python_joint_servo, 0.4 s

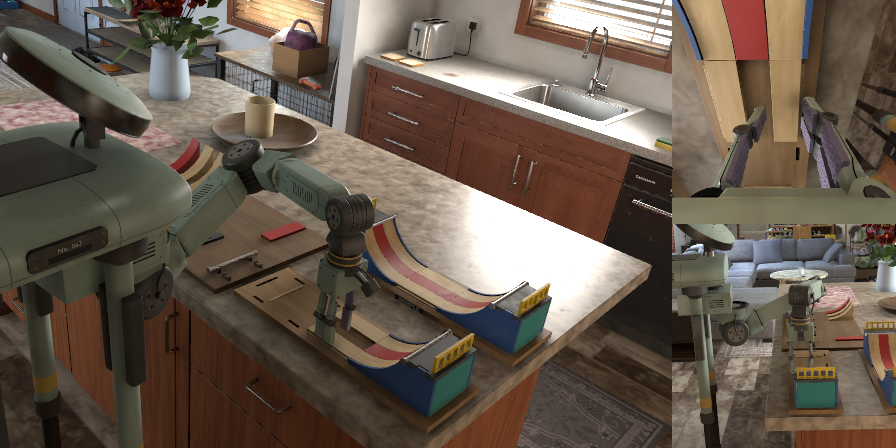R joints -11 112 71 117 62 95 -14, 459 -314 50, 0 0 -100, -99 12 0, 46. Torso joints 610. Base. Camera -447 -928 837, 73 51 -46, 62 -78 10
arm.servo_j([-0.198, 1.956, 1.244, 2.036, 1.078, 1.666, -0.240])
arm.gripper.move(0.046)
torso.move(0.610)
base.move(0.000, 0.000, 0.000)

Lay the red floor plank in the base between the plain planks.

arm.servo_j([-0.364, 1.864, 1.165, 2.057, 1.111, 1.773, 0.132])
arm.gripper.move(0.049)
